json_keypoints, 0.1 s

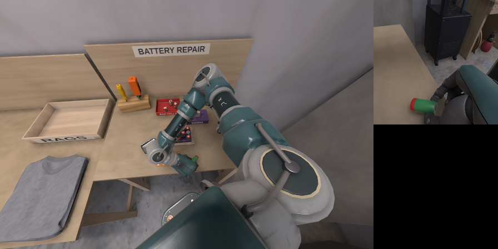R 251 -176 32, 12 -45 -88, -97 -25 0, 9, tips 15 28 124, 16 61 126, 7 44 68, -10 40 60, -21 40 55. Base. Head -35 56. Camera 112 -42 651, 46 -32 -83, -57 -82 0
{"arm": {"points": [236.1, -121.4, 137.6, 265.0, -172.2, 31.8, 236.9, -179.6, 31.7], "thumb": [14.8, 28.1, 124.2], "index": [15.7, 60.6, 125.7], "middle": [6.5, 43.8, 68.3], "ring": [-9.6, 40.2, 60.3], "little": [-21.2, 39.7, 54.5]}, "base": [0.0, 0.0, 0.000], "head": [-0.604, 0.979]}

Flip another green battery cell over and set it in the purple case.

{"arm": {"points": [245.8, -158.2, 158.7, 260.6, -175.8, 40.5, 241.2, -180.9, 40.5], "thumb": [15.5, 34.9, 122.7], "index": [16.6, 54.2, 124.0], "middle": [6.5, 43.7, 65.6], "ring": [-9.7, 40.3, 60.3], "little": [-21.2, 40.8, 53.8]}, "head": [-0.601, 0.978]}
